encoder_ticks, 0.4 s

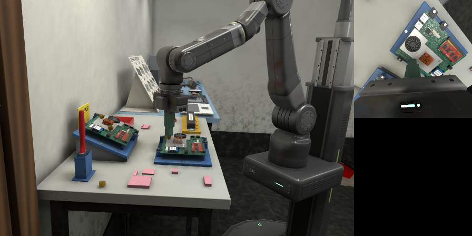R joints 3 32 82 0 66 166, 550 -92 58, 0 0 -100, -20 98 0, 0. Torso joints 301. Camera 988 629 309, -53 -82 -24, -84 53 4
2084,2412,2980,2047,2803,3932,0,301

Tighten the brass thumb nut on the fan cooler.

2084,2406,2980,2049,2804,3508,0,301
